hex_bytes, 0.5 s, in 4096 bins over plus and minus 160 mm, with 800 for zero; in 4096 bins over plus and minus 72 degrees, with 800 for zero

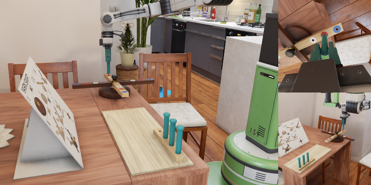R -168 327 1540, 2 100 -5, -4 5 100, 22. Base. Camera 485, 1 32 95, 100 -2 0

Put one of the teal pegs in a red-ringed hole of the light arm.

80380F8EC81B7FA800DB6800800800
